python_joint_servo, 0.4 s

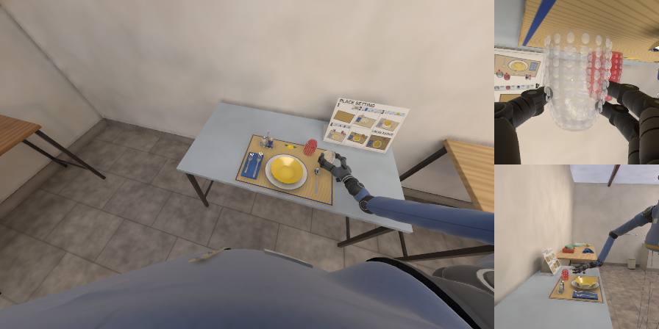R joints 40 62 -98 88 46 -3 -19, 801 -465 80, 94 29 -16, -30 96 0, 65, tips 0 -45 177, 15 45 178, -15 38 177. Torso joints 868. Base. Head 4 55. Camera 127 -4 912, 57 5 -82, 7 -100 -1
arm.servo_j([0.690, 1.089, -1.703, 1.529, 0.807, -0.050, -0.332])
arm.gripper.move(0.065)
arm.move_thumb(0.000, -0.045, 0.177)
arm.move_index(0.015, 0.045, 0.178)
arm.move_middle(-0.015, 0.038, 0.177)
torso.move(0.868)
base.move(0.000, 0.000, 0.000)
head.move(0.075, 0.964)

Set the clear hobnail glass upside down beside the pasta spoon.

arm.gripper.move(0.094)
arm.move_thumb(0.000, -0.058, 0.177)
arm.move_index(0.015, 0.058, 0.178)
arm.move_middle(-0.015, 0.058, 0.178)
head.move(0.073, 0.964)
